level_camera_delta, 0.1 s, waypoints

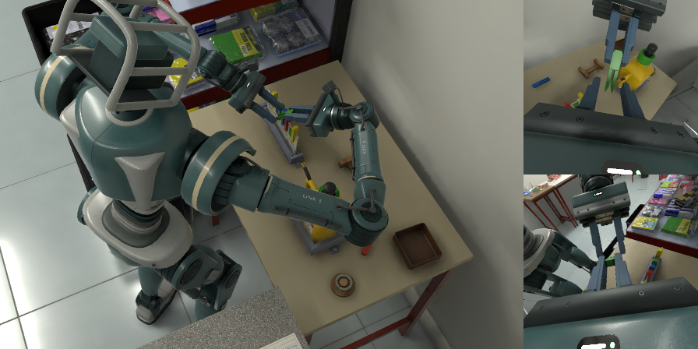R 97 1299 975, -81 44 39, 43 -1 90, 15. L 55 1323 995, 79 49 -36, -42 1 -91, 36. Base. Camera 1596, 1 86 52, 100 -1 0

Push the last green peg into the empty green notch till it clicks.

R508492499498502498485 L475484512500500500500 B500500500
